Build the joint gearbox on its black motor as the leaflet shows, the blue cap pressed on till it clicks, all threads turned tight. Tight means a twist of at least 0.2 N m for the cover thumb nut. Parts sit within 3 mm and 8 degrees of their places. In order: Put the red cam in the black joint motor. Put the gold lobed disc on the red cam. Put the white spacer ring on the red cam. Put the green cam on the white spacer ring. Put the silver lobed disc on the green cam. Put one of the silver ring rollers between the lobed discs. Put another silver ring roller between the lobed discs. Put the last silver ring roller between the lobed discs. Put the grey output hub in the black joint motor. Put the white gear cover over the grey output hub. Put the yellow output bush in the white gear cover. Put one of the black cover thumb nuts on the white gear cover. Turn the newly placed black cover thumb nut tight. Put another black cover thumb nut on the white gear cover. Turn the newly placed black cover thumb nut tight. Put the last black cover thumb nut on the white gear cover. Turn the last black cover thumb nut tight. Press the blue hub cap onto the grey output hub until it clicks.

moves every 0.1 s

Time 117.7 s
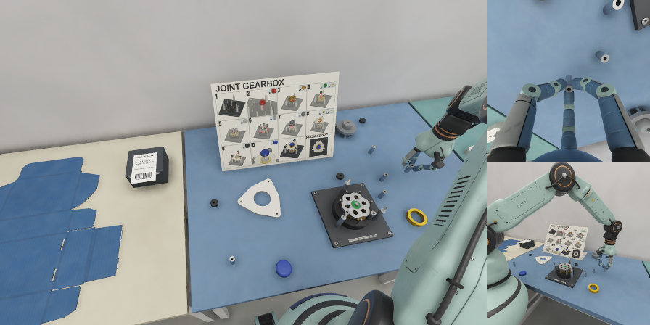C553 R635655364500600500439500579009t500488646i512506646m490506647e589544309

R455488479t500507497i491495495m509494495
R454491479t500508496i490494494m510493494
R453491478i489494494
R453491478t500509496
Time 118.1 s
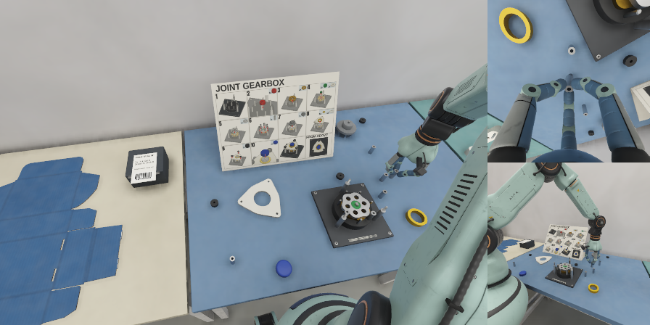C553 R615651355500600500439500579009t500488646i512506646m490506647e577531302

R454492478
R453492478
R452491478
R452491478
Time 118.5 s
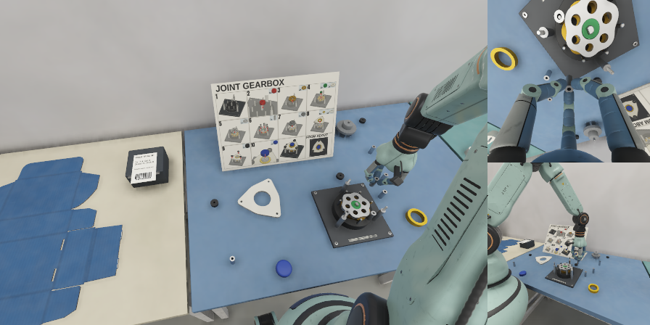C553 R594647345501600500439500579009t500488646i512506646m490506647e565521294

R453491478
R455492479
R458494480
R471503486
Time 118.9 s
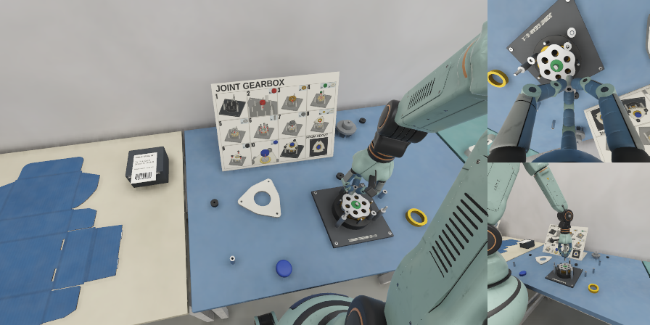C553 R574644336501600500439500579009t500488646i512506646m490506647e555515284

R485511493
R495511498t500507497i491496496m508493495
R499506501t500506497i493497497m507494496
hold
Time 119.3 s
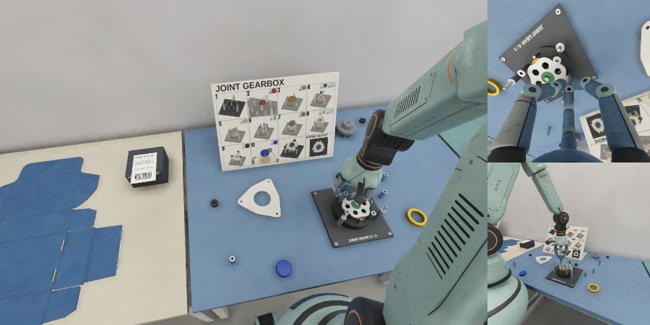C553 R570648334500600500439500579009t500488647i512506646m490506647e554515286

hold
Ri492497496
R500500500
hold
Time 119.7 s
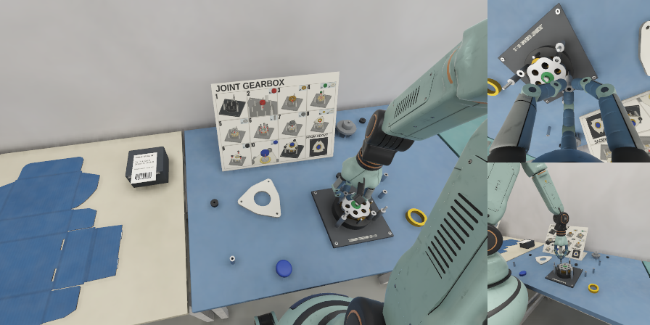C553 R570648334500600500439500579009t500488646i512507646m489506647e554515286

hold
R500501500
R500503500
R500505500
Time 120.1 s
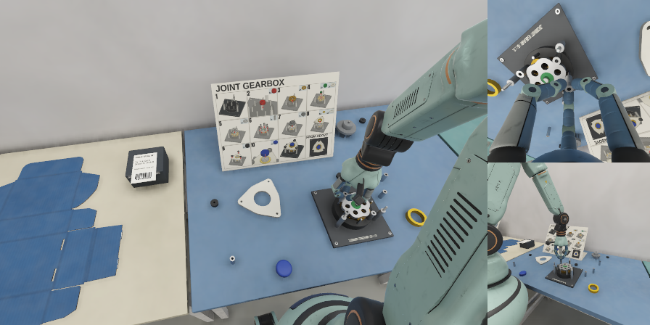C553 R570649334500600500439500579009t500488646i512507646m489506647e554516286

R499505500
R499505500
R500505500
R500505500
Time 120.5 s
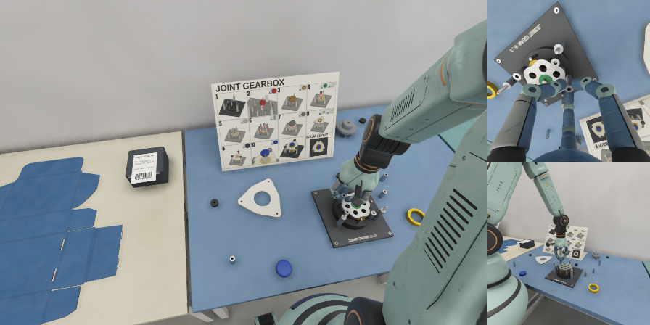C553 R570651334500600500439500579009t500488646i512507646m489506647e555517288

R500505500
R500506500i493496496
R501506500
R501505500
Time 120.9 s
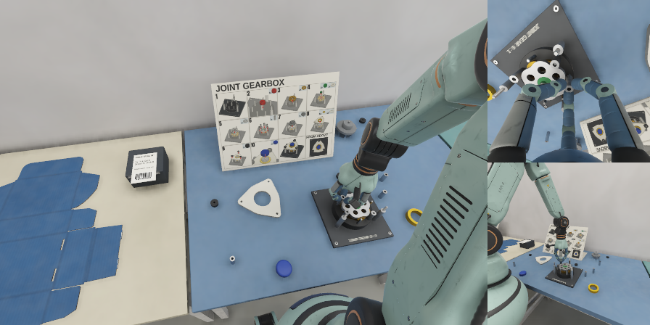C553 R570654334500600500439500579009t500488646i512506646m489506647e555518290

R500505500501500500500
R500505500
R500504500
R500503500
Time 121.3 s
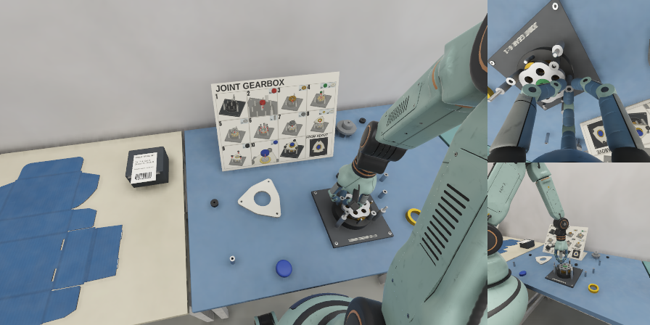C553 R570656335500600501439499579009t500488646i512506646m489506647e556519292

hold
Rt500505498i495497498m505496497
Rt500502499i498499499m502498499
Rt500499500i501501500m499501500
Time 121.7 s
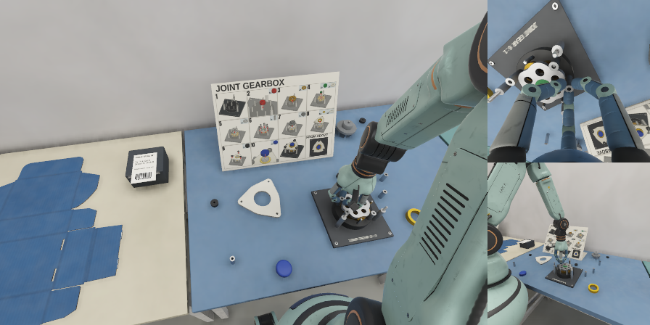C553 R570656335500600501439499579010t500487647i512507646m489506647e556519292

Rt500497500i503502500m497502500
Rt500496500i503502500m496502500
hold
Ri501501500m497501500
Rt500499500
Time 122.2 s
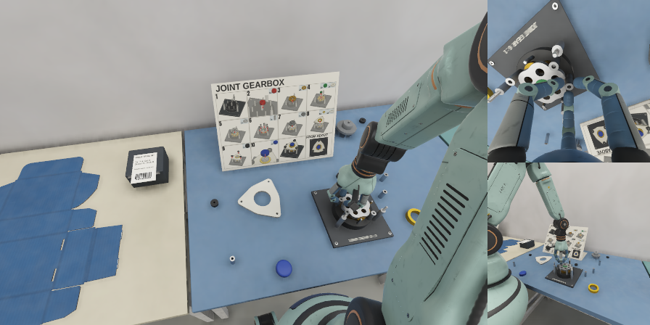C553 R570656335500600501439499579019t500483647i515509646m485508647e556519292

Rt500499500
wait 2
R494491498t500496500i504502500m497502500
R485483495500498500500
R469489489500495500500
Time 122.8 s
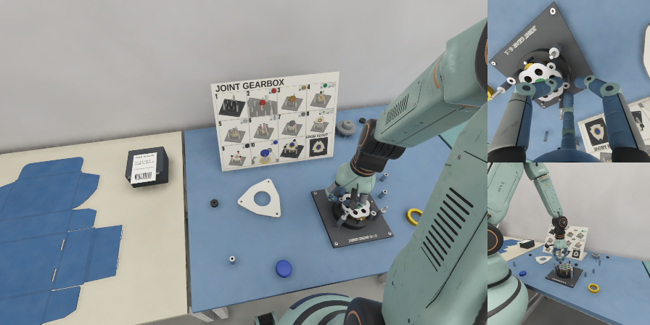C553 R567652333500600501438499578025t500479647i518510646m482510647e554517288

R455499486500494500500
R449503484499493500500
R448503483499493500500
R448504481500493500500
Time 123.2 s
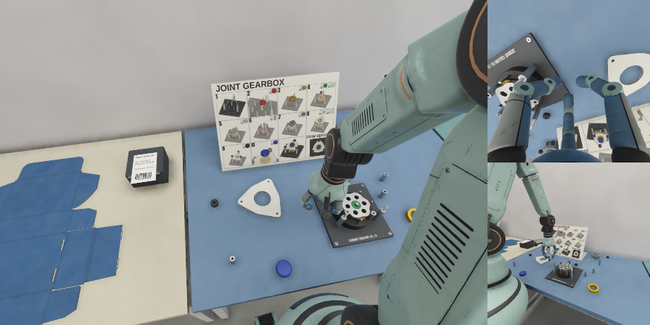C553 R547652327501600500431500572027t500478647i519511646m481510647e545514284

R448504480500493501500
R450504479500493501500
R450504476499492501500
R450504473499492501500
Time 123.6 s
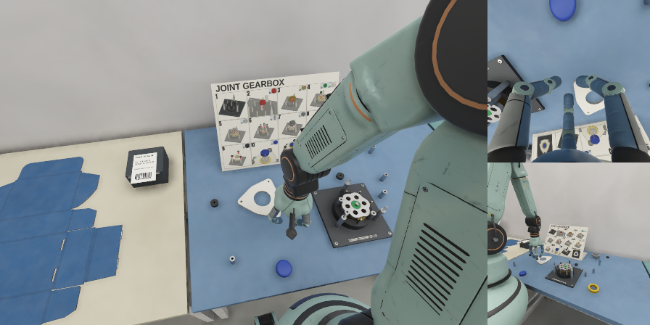C553 R524654318501600500423501564028t500478647i519511646m481510647e536514281

R453504471500493502500
R453504469500493502500
R455504469499493501500
R456504468499493501500
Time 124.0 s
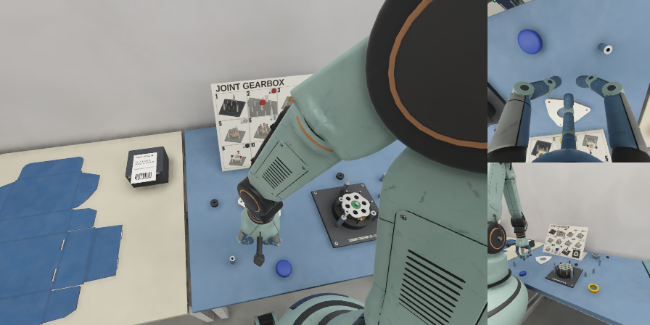C553 R504656305501600501417500555028t500478647i519511646m481510647e527514278

R458505469499493501500
R467506475499494501500
R478507484499496501500
R490505493
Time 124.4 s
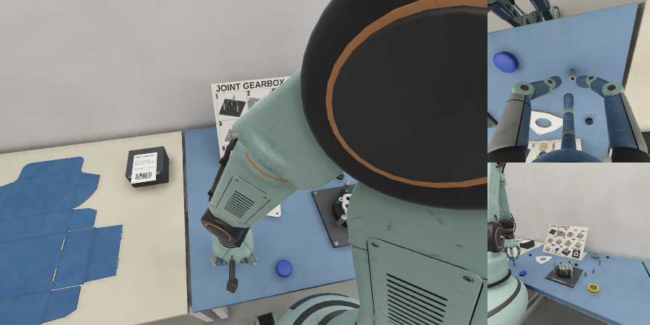C553 R490658295501600501412500548028t500478647i519511646m481510647e519516276

R497502498
hold
hold
R499509501
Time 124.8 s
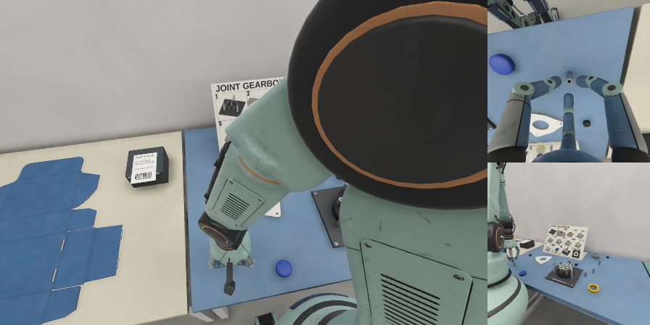C553 R489659294500600500412500548028t500478647i519511646m481510647e518516277

R499517503
R499518503
R500515501
R500508500
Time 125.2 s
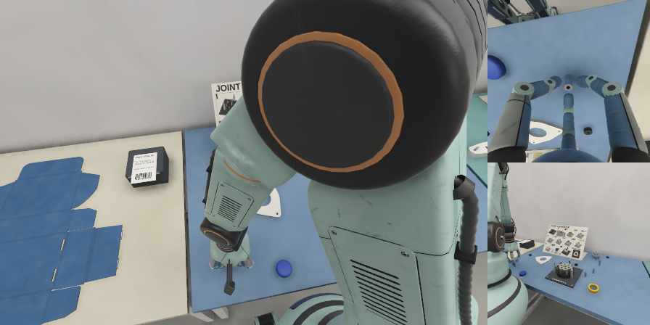C553 R488666295500600500412500548028t500478647i519511646m481510647e512521282

R500503500
hold
Rt500506500i496498500m505497500
hold
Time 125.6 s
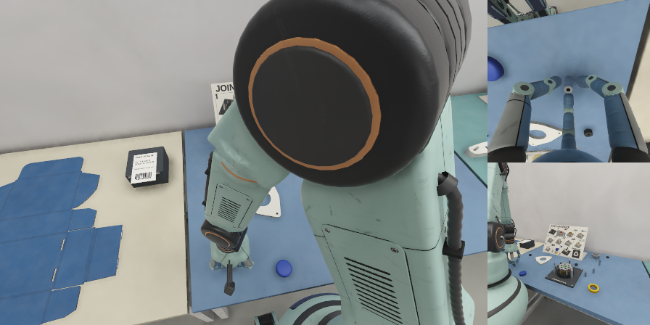C553 R488667295500600500412500548026t500479647i519510646m482510647e511521282

Rt500506500i496498500m505497500
Rt500506499i496498500m506497499
Rt500505500i496498500m506497500
Rt500505500i496498500
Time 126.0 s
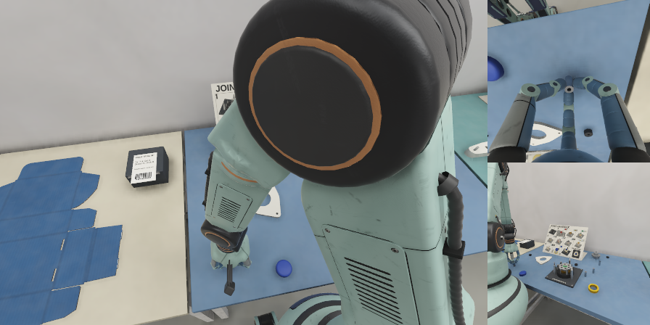C553 R488667295500600500412500548012t500487647i514508647m488507647e511521282

Rt500499500i496498500m500500499
Rt500502499i498499499m504498498
Rt500506497i494497497m508495496
Rt500508496i493496495m510494495
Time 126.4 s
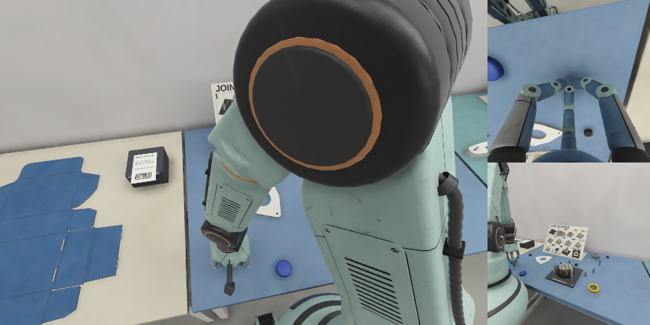C553 R488666295500600500412500548010t500488647i512507647m489506647e511521282

Ri493496496
hold
Rt500506497
hold
hold
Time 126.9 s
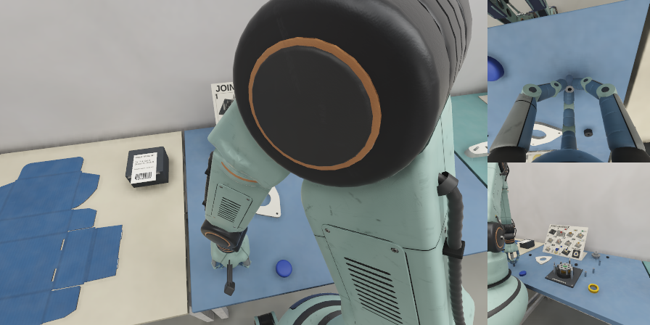C553 R488667295500600500412500548009t500488646i512507646m490506647e511521282

R504491503
R510483507
R524484516
R536488525
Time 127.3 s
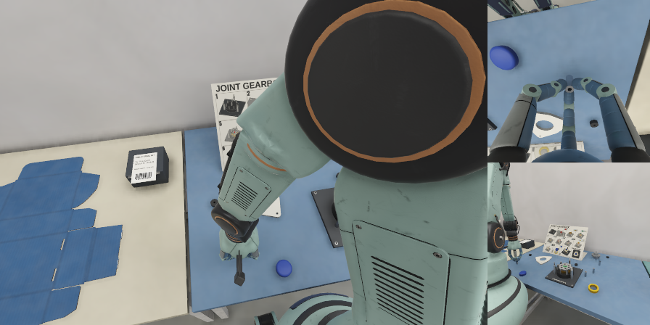C553 R496661300500600500412500548009t500488646i512507646m490506647e518518281

R541489531
R542490531t500507497i491495495m510493494
R542490530t500508496i490494494m511493493
R544489530m511492493
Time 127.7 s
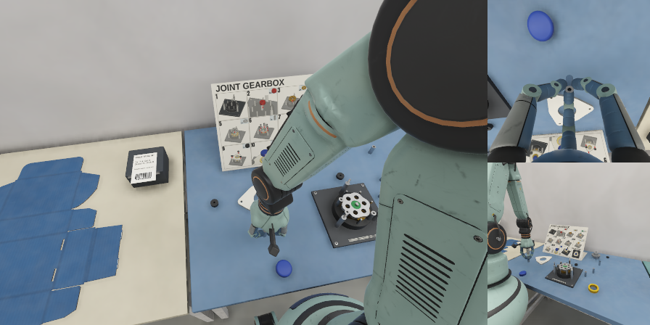C553 R514656313499600500412500548009t500488646i512507646m490506647e531515282

R546489529t500509496
R546490527m511493494
R547490524
R548489521
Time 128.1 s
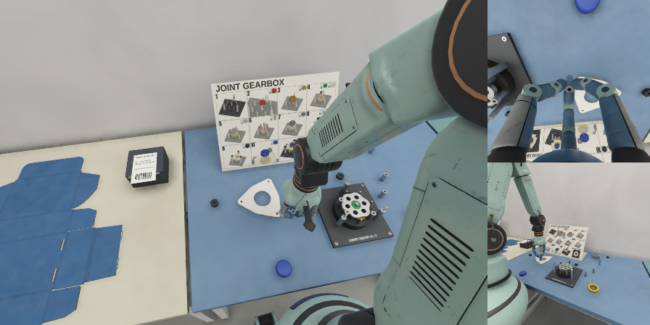C553 R534652324499600500412499548009t500488646i512507646m490506647e540514282

R550489519
R551489517
R552490513500500499500
R552490511
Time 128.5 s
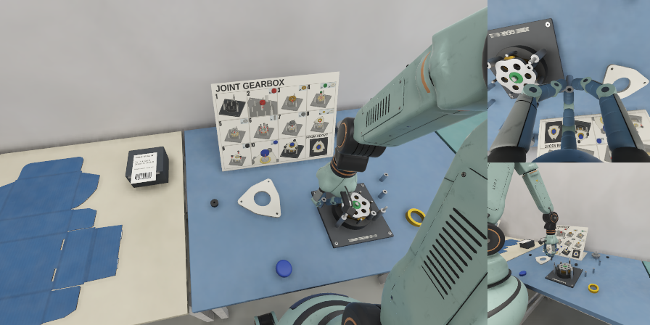C553 R556647330499600500412499548009t500488646i512507646m490506647e548513281

R553490509
R552490507
R553490506
R553491506
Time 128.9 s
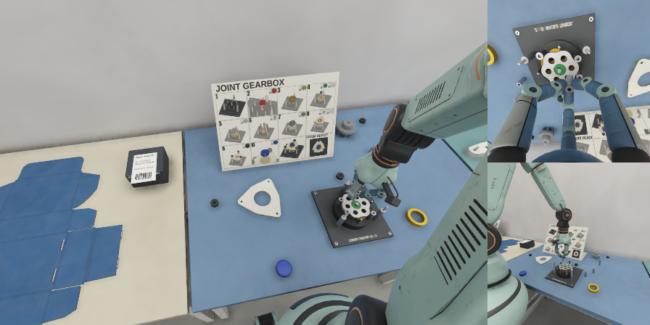C553 R579642333499600500412499548009t500488646i512507646m490506647e555514282

R548495505
R542501504
R526512503500500499500
R510519502
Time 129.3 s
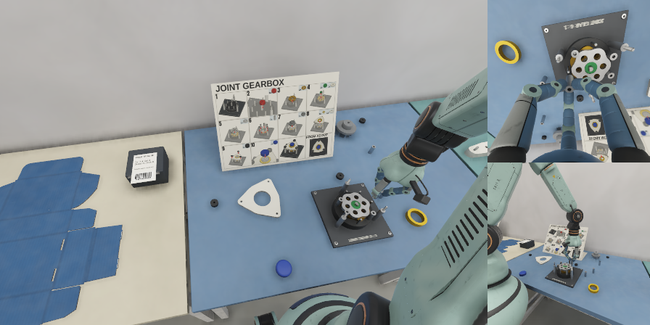C553 R594645334499600500412499548009t500488646i512507646m490506647e563516286

R502515500
R500506500t500508496i493495496m510494494
R500502500t500507497i494496497m509494495
Rt500506497m508495495
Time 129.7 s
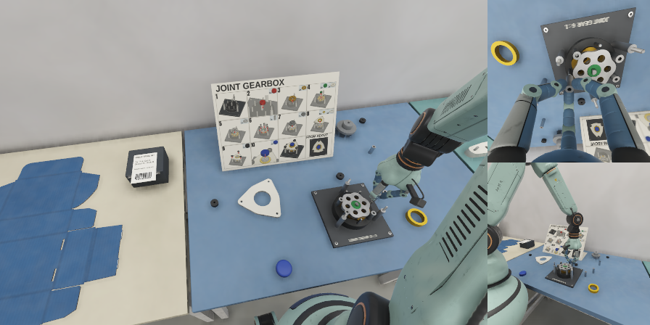C553 R594648334500600500412500548009t500488647i512507646m490506647e564518288

hold
hold
R499500499501500499500
R499501497503500498500
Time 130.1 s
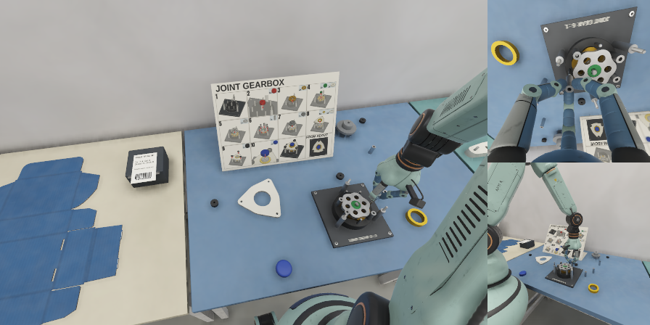C553 R594648334501600501412500548009t500488647i512507646m490506647e564518288

R499502497503500498500
R500503499
R500505500
R500505501
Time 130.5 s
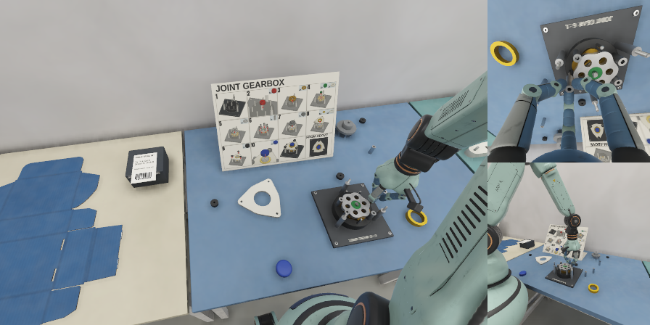C553 R594650333502600503412501548009t500488647i512507646m490506647e564518288

R500505500
R501505500
R501505500
R500505500
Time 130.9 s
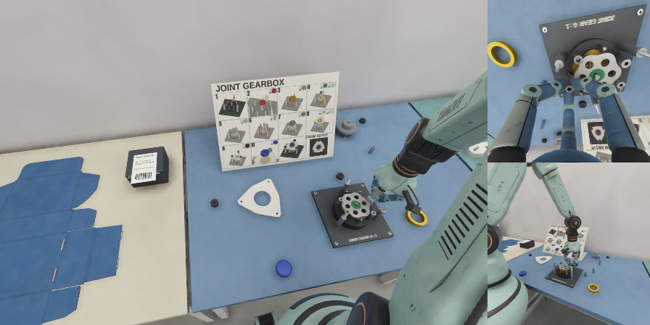C553 R594652333502600503412501548009t500488647i512507646m490506647e565519289

R499505500
R499506500
R499506500
R499505500
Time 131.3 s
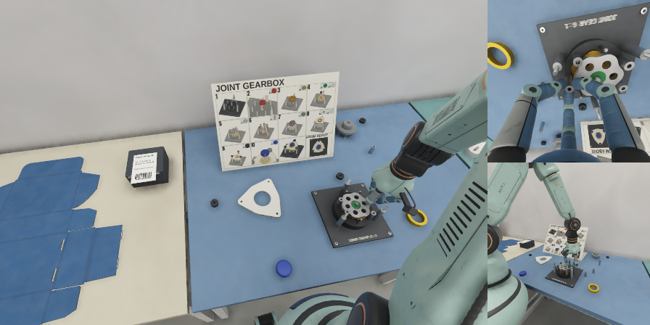C553 R594655333502600503412501548009t500488647i512507646m490506646e566520291

R500505500
R500504500t500507497m507494496
R500502500
hold
